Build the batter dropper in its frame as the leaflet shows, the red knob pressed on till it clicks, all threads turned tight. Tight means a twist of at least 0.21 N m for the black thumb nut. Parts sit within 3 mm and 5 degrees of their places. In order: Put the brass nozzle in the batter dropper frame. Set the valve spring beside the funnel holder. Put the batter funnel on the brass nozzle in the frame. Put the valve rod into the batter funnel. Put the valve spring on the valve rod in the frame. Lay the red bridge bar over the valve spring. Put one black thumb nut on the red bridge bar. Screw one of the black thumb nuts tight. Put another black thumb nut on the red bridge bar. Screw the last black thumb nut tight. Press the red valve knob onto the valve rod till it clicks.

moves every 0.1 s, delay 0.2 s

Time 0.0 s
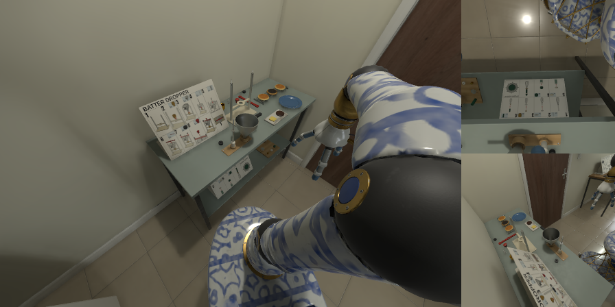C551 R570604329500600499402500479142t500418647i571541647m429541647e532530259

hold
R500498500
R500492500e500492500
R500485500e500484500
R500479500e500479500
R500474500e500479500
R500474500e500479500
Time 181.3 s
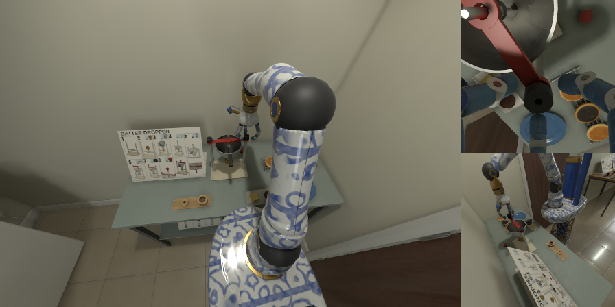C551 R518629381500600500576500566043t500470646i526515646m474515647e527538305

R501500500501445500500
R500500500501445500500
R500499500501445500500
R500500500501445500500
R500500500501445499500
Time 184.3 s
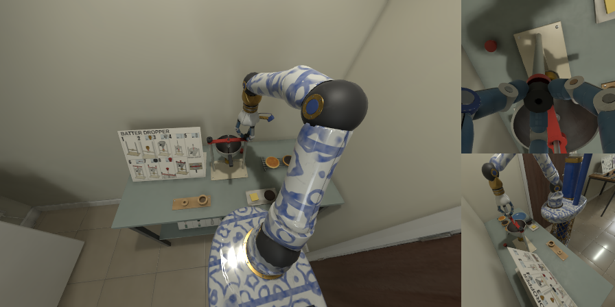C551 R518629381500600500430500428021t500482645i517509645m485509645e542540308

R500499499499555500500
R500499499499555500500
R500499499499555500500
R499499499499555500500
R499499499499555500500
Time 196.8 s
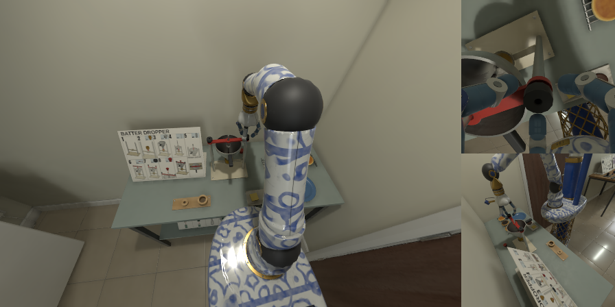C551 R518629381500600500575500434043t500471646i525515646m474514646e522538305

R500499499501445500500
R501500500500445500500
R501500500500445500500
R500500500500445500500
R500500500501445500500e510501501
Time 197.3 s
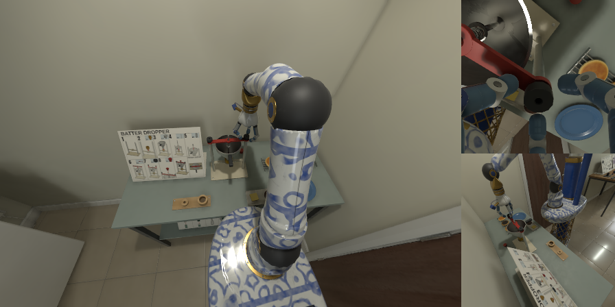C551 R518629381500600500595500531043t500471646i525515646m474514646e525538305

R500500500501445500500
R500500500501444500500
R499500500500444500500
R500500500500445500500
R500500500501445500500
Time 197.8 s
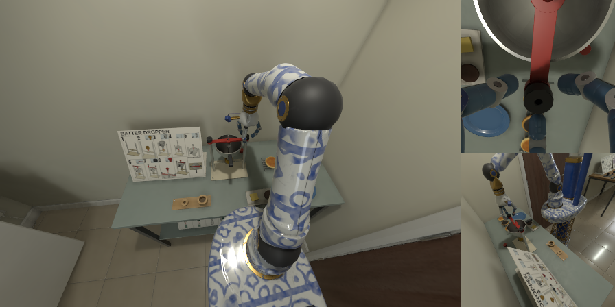C551 R518629381500600500522500598043t500471646i525515646m474514646e530538306

R500500500501445500500
R500499500501445500500
R500500500500445500500
R501500500500445499500
R500500500501445499500
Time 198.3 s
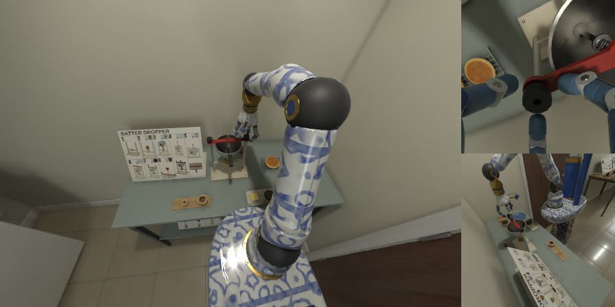C551 R518629381500600500428500569043t500471646i525515646m474514646e533538306

R500500500501444500500
R500500500501445500500e512502502
R500500500501445500500
R500500500501445500500
R500499500501446500500
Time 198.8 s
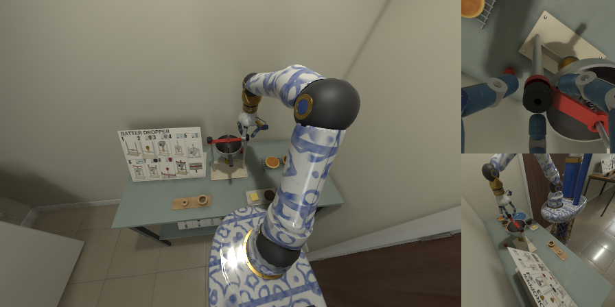C551 R518629381500600500404500473043t500471646i525515646m474514646e538539307

R501499500501450500500
R500500500500457500500
R500500500500474500500
R500500500500490500500
hold
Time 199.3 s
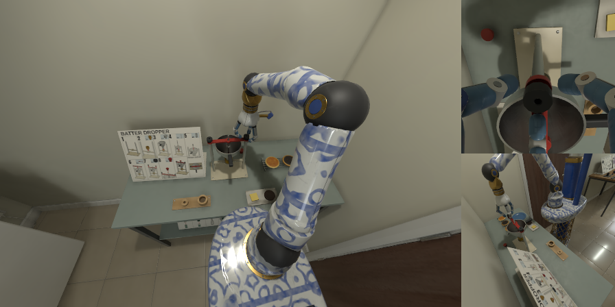C551 R517629381500600500461500408043t500471646i525515646m474514646e543541309

hold
Rt500502500i499499500m502500500
Rt500507500i494496500m506497500
Rt500511500i491495500m510495500
Rt500505500i496498500m504498500
Rt500508497i489494496m511494496
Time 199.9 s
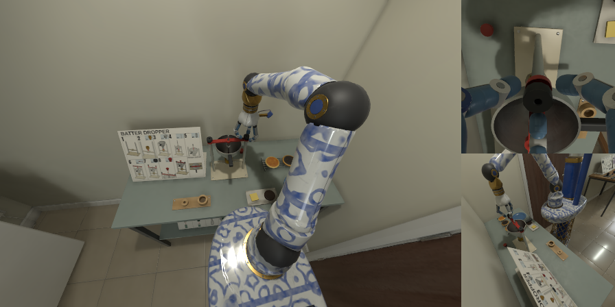C551 R518629381500600500464500407035t500475646i522513646m478513646e544541309

Rt500519490i476486485m523486485
Rt500529482i466480473m534480473
Rt500530480i465480470m535480470
R500499500500502500500t500529481m534480471
R500499500500512500500i466480471
R500499499500525500500
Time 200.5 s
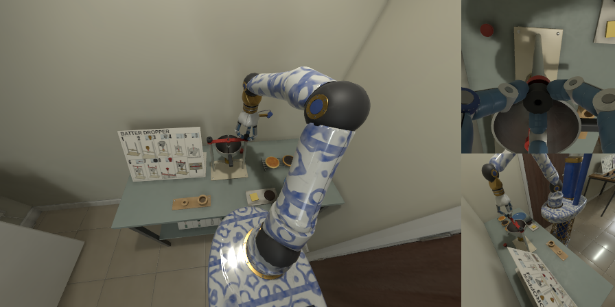C551 R518630381500600500464500407020t500482645i516509645m484509644e544541309

R500499499500539500500
R500499500499550500500
R500499500499555500500
R500499500499555500500
R500499499499555500500
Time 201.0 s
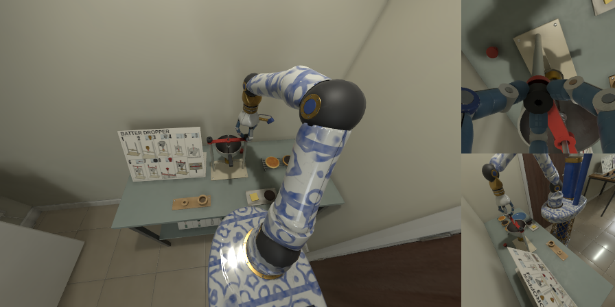C551 R518630381500600500420500440020t500482644i516509645m485509644e540540308

R500499499499554500500
R500499499499556500500
R500499500499556500500
R499499500499556500500
R499499499500555500500e495499498
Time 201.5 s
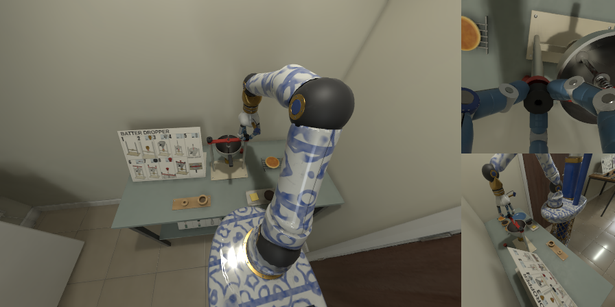C551 R518630381500600500407500537020t500482644i516509645m485510644e535539307

R500499499500555500500
R500499500499555500500
R500499500499555500500
R500499500499556500500
R499498500500555501500
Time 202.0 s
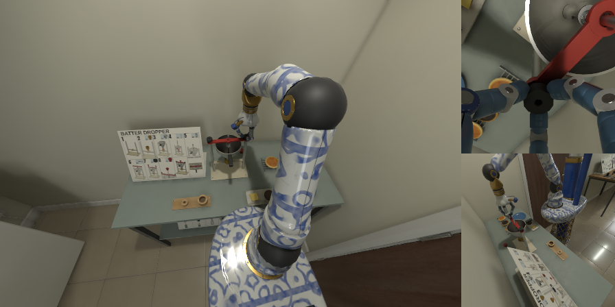C551 R518629381500600500484500599020t500482644i516509645m485510644e531538306

R500498500500555501500
R500499500500555500500i465481471m533478472
R500499500499556500500
R499498500499556500500
R499498500500553500500i463483470m531477472
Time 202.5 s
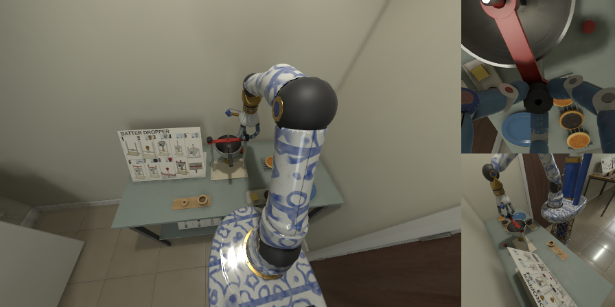C551 R518630381500600500577500564020t500482645i517508645m486510644e527538306

R500498500500544500500
R500498501500533500500
R500498501500519500500t500528482i460487470m527473473
Ri459489469m525471473
hold
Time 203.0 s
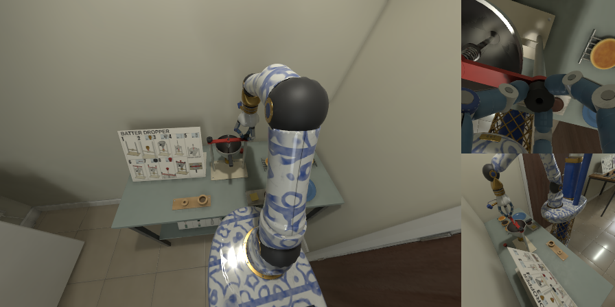C551 R518629380500600500599500484021t500482645i520504645m489513644e524538305

Ri460491470m525469472
hold
Rt501528482i460492470m525467471
hold
R500497499t501529482i459493471m525466471
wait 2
R500497499500514500500t501529482i459494471m525465470
R500497499500526500500
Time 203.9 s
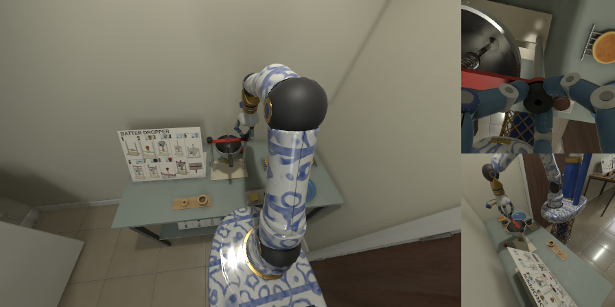C551 R518629380500600500598500478020t500482645i518504644m488513644e524538305

R500497498500520500500t501529482i459496471m524464470
Rt501529482m524463469
Rt501529482i458497471
Rt502529481i458498471m524462468
Rt501523487i465497478m522469476
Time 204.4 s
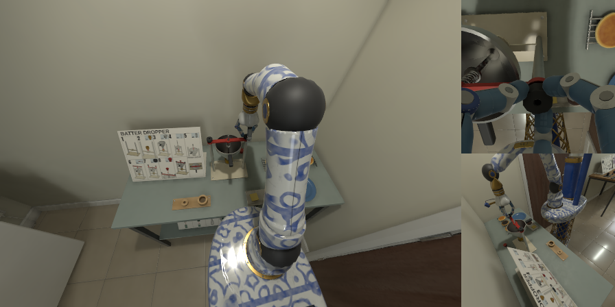C551 R518629380500600500590500456020t500482645i517504644m488514644e523538305

R500498498500502500500t500508496i489497495m509490494
Rt500499500i501500500m500500501
Rt500499500i500501500m499500500
R500498499t500499500i500502500m497500500
Rt500499500i500502500
Rt500495500i503506500m493502500
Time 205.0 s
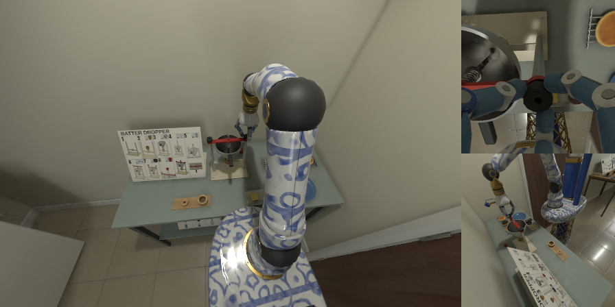C551 R518629380500600500589500455025t500479645i521503645m487515645e523538305

Rt500487500i509510500m487503501
R500500500t500489501i509512501m487502502
Ri506508501m491501501
Ri502504501
Rm498500500
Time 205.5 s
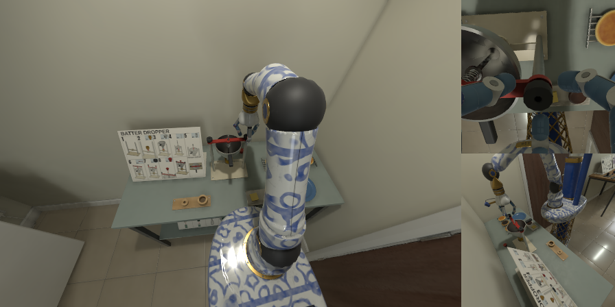C551 R518629380500600500589500454048t500467646i529515646m474517646e523538305

R500498500
R500491500i499500500m499500500
R500483501500499500500
R500477508500493500500
R501475517500485500500
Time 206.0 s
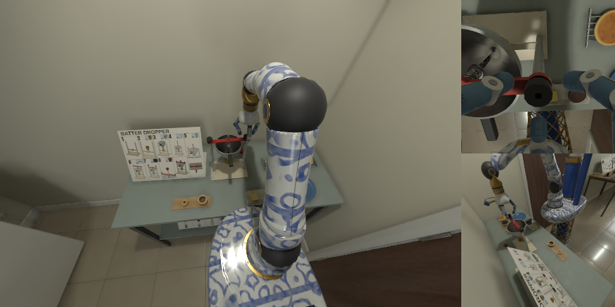C551 R518626380500600500589500454051t500466646i530517647m471517646e523537304

R502484528500476500500e505510521
R502498534500470500500
R502517536501469500500
R501533533501471500500
R500543527501475500500
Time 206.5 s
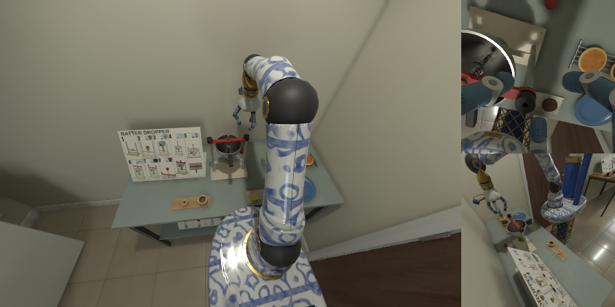C551 R518620393500600499600500492051t500466646i529517647m471517646e525542312

R500549522501480500500
R499552518501483500500
R499551515501485501500
R500552513501487501500
R500553512501489500500
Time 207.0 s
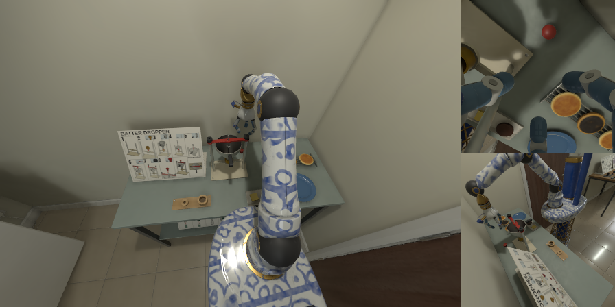C551 R518644406500600499595500532051t500466646i529517647m471517646e526554329

R499553511501489500500
R499552510502490500500
R500549507502493500500e504527517
R500544505501495500500
R500533503501497500500
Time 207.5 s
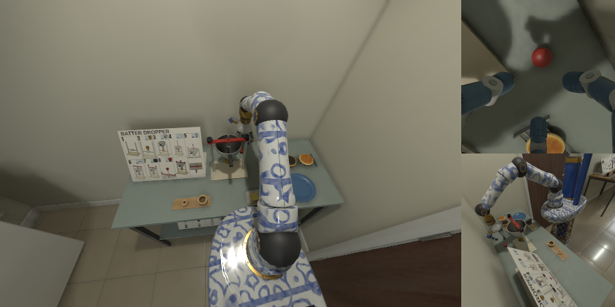C551 R518672412500600499586500551051t500466646i529517647m471517646e526569341

R500522501
R500510499
R500503499
hold
hold
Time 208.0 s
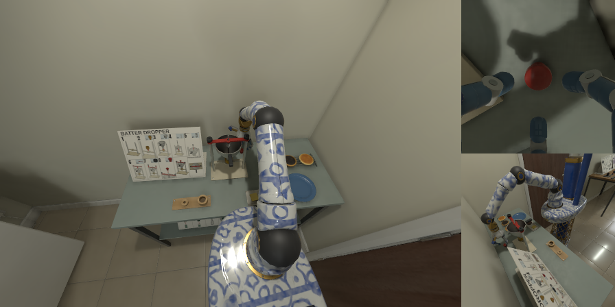C551 R518685413500600500584500554051t500466646i529517647m471517646e527578345

R500500500
hold
R500501501
hold
R500501500
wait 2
R499505500
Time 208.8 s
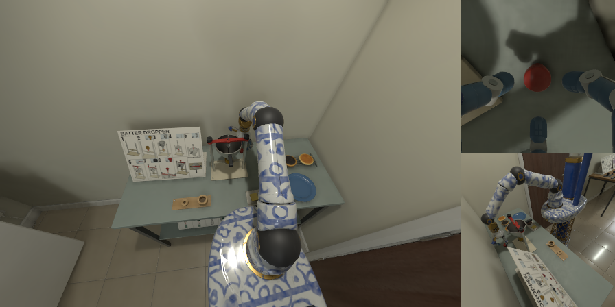C551 R518685413500600500584500554051t500466646i529517647m471517646e527579346

R499510500
R499514500
R499515500
R499513500
R500510500
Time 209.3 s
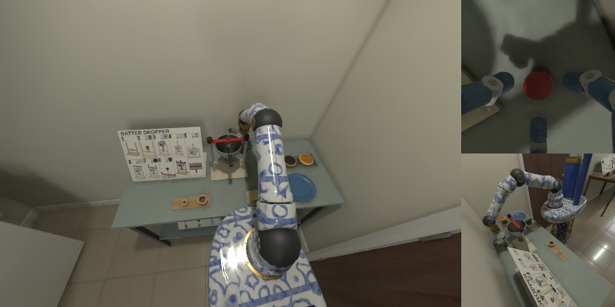C551 R517690413500600500584500554051t500466646i529517647m471517646e526581347

R500506500
R500502500
hold
hold
Rt500502500i498499500m502498500
Rt500508500i493496500m507496500
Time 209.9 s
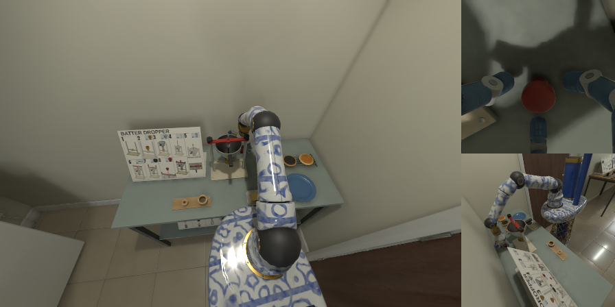C551 R517694413500600500584500554051t500466646i529517647m471517646e526584348

Rt500511500i490494500m510494500
Rt500512500i490494500m510494500
Rt500503499i495497498m505497498
Rt500514494i482490491m518490491
Rt500525486i469482478m530482479
Rt500532480i462478469m537479470
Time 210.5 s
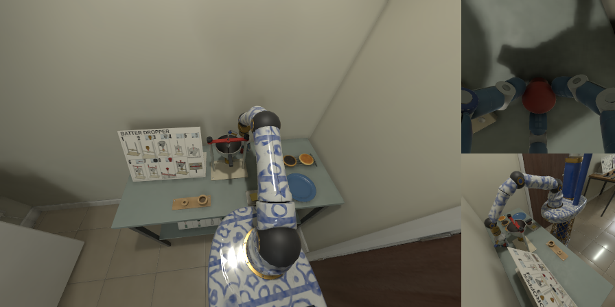C551 R517694413500600500584500554029t500478647i520511647m481511646e526584348

R500498500
R500491500m536480471
R500482500t500530481
R500469499
R499458499
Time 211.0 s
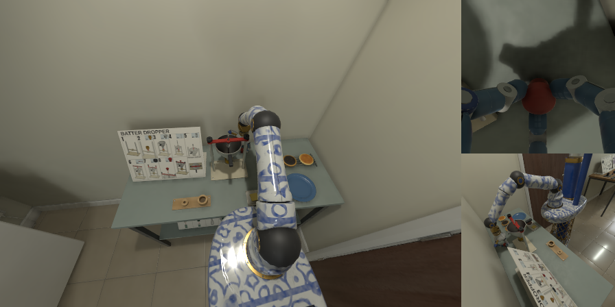C551 R517692413500600500584500554024t500481645i518510645m483510645e526583347

R498451497
R497447495
R496446493
R495446491
R493447490
